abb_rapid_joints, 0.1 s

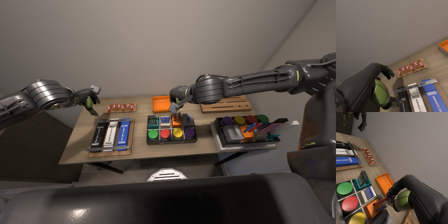R joints 97 42 -102 133 50 -65 73, 399 -60 210, 5 1 -100, 87 49 5, 0, tips 15 39 125, 24 53 126, 7 54 126, -10 40 61, -21 38 56. L joints 75 77 -79 131 50 -77 73, 422 313 201, 0 0 -100, -97 -25 0, 57, tips 15 -10 124, 24 -83 126, 7 -83 125, -10 -41 66, -22 -39 60. Torso joints 463. Base. Head -3 56. Camera 94 -3 620, 56 -3 -83, -6 -100 0
T_ROB_R: MoveAbsJ [97.2,41.9,-102.5,133.3,49.7,-65.5,72.7], vmax, fine, tool0;
T_ROB_R: g_MoveTo 0.0;
T_ROB_R: Set_thumb [15.3,38.7,124.5];
T_ROB_R: Set_index [23.7,53.0,125.7];
T_ROB_R: Set_middle [6.7,54.3,125.9];
T_ROB_R: Set_ring [-10.0,39.9,61.3];
T_ROB_R: Set_little [-20.6,37.9,55.9];
T_ROB_L: MoveAbsJ [74.8,77.2,-78.6,131.4,50.0,-77.2,72.6], vmax, fine, tool0;
T_ROB_L: g_MoveTo 57.4;
T_ROB_L: Set_thumb [14.9,-10.4,124.4];
T_ROB_L: Set_index [23.6,-82.9,125.6];
T_ROB_L: Set_middle [6.6,-82.7,125.2];
T_ROB_L: Set_ring [-10.2,-40.5,66.5];
T_ROB_L: Set_little [-21.7,-38.7,59.9];
Set_torso [462.8];
Set_base [0.0,0.0,0.0];
Set_head [-3.4,55.7];

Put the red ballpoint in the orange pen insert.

T_ROB_R: MoveAbsJ [96.5,41.5,-102.9,133.7,47.9,-66.2,73.5], vmax, fine, tool0;
T_ROB_R: Set_thumb [15.1,45.0,122.7];
T_ROB_R: Set_index [22.8,50.0,124.6];
T_ROB_R: Set_middle [6.5,50.9,124.4];
T_ROB_R: Set_ring [-10.2,40.1,61.0];
T_ROB_R: Set_little [-20.0,37.7,55.9];
T_ROB_L: Set_thumb [14.9,-10.6,124.4];
T_ROB_L: Set_index [23.6,-83.0,125.6];
T_ROB_L: Set_middle [6.6,-82.9,125.2];
T_ROB_L: Set_little [-21.4,-38.6,59.9];
